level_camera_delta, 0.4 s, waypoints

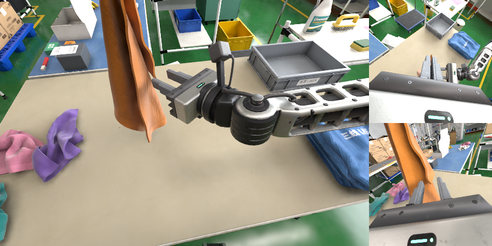R -44 240 303, -71 17 68, 69 0 72, 33. L -97 30 333, 59 62 52, 66 0 -75, 4. Base. Head 0 53. Camera 518, 0 80 60, 100 0 0

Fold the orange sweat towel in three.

R478506521 L500500500500500500496 B500500500
